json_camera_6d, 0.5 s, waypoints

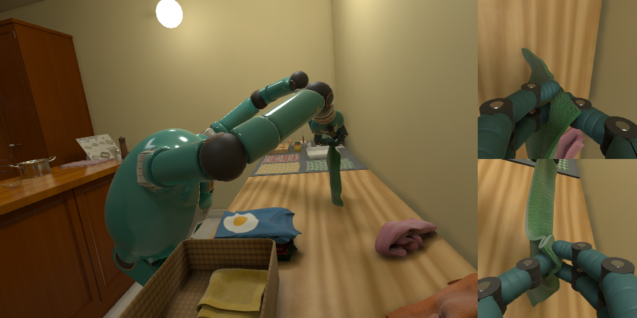R 301 -59 817, 46 40 79, 87 -39 -31, 0, tips 0 -12 145, 12 3 146, -12 3 147. L 342 -94 1000, 48 87 7, 84 -44 -30, 0, tips 0 7 146, 12 -6 148, -12 -5 147. Base. Camera 1156, -12 -98 -18
{"right": {"position": [0.301, -0.059, 0.817], "rotation": [-0.186, -0.826, 0.532, 0.867, -0.393, -0.307], "gripper": 0.000, "thumb": [0.000, -0.012, 0.145], "index": [0.012, 0.003, 0.146], "middle": [-0.012, 0.003, 0.147]}, "left": {"position": [0.342, -0.094, 1.000], "rotation": [0.237, -0.202, 0.950, 0.844, -0.442, -0.304], "gripper": 0.000, "thumb": [0.000, 0.007, 0.146], "index": [0.012, -0.006, 0.148], "middle": [-0.012, -0.005, 0.147]}, "base": [0.000, 0.000, 0.000]}

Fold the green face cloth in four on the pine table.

{"right": {"position": [0.293, -0.006, 0.831], "rotation": [-0.268, -0.780, 0.565, 0.843, -0.474, -0.255], "gripper": 0.000, "thumb": [0.000, 0.003, 0.138], "index": [0.012, -0.008, 0.141], "middle": [-0.012, -0.010, 0.140]}, "left": {"position": [0.332, -0.041, 1.015], "rotation": [0.237, -0.203, 0.950, 0.828, -0.469, -0.307], "gripper": 0.000, "thumb": [0.000, -0.011, 0.137], "index": [0.012, 0.010, 0.140], "middle": [-0.012, 0.009, 0.140]}, "base": [0.000, 0.000, 0.000]}
